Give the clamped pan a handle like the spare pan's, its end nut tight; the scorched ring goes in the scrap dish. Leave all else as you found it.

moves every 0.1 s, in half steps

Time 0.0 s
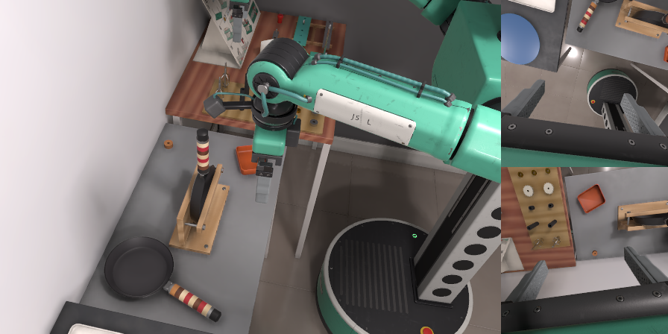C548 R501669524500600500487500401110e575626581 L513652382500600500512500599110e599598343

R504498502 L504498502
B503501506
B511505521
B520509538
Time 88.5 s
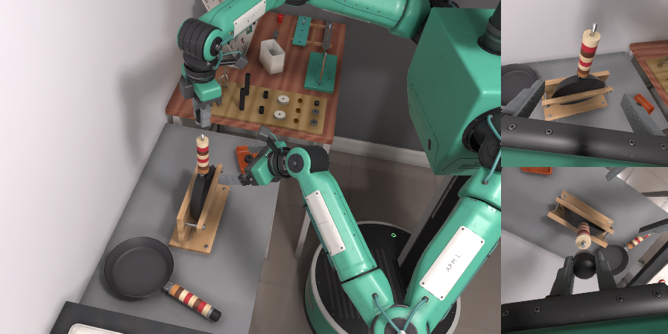C548 R481688453500600500548500412028e535635529 L501710439432557546556500583110e581708337

R502498504
R504498506
R504498506
hold
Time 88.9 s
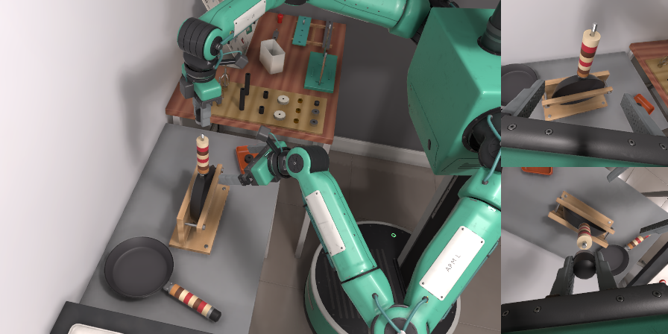C548 R481688454500600500548500412028e535635530 L501710439432557546556500583110e581708337

hold
R504506502
R504518502
R504532504
R502538504
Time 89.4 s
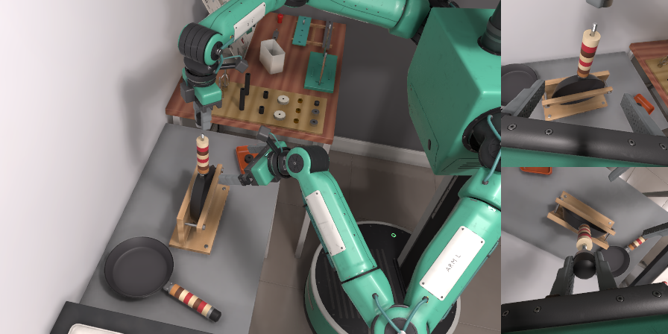C548 R481691454500600500548500412028e535637530 L501710439432557546556500583110e581708337

R502536502
R502530502
R502524502
R504522502
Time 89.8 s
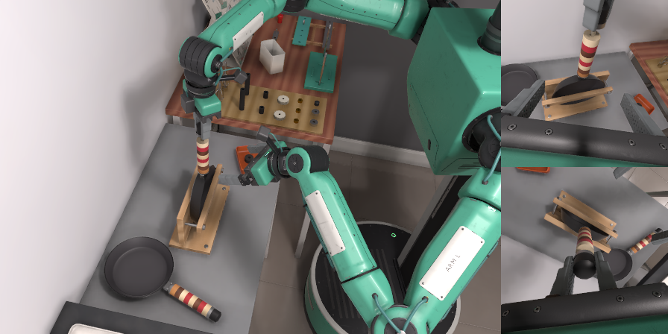C548 R481700454500600500548500412028e534641531 L501710439432557546556500583110e581708337

R504518502
R502512502
R502506502
hold
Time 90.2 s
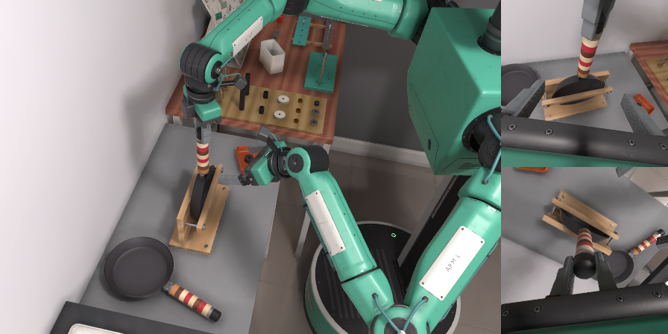C548 R481703454500600500548500412028e534643531 L501710439432557546556500583110e581708337

hold
R502498502500500500510
R502498502500500500509
hold
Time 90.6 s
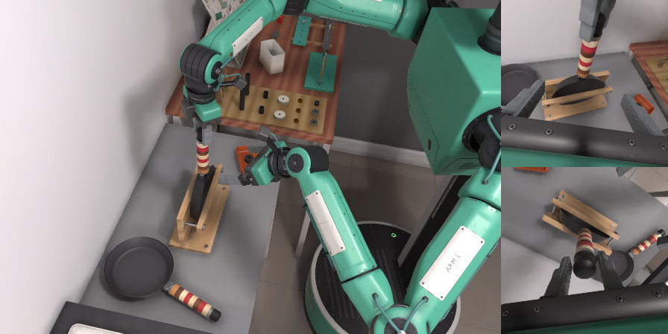C548 R481703454500600500548500412037e534643531 L501710439432557546556500583110e581708337

hold
R504496502498496500500
R502492502498484500500
R502488502500474502500
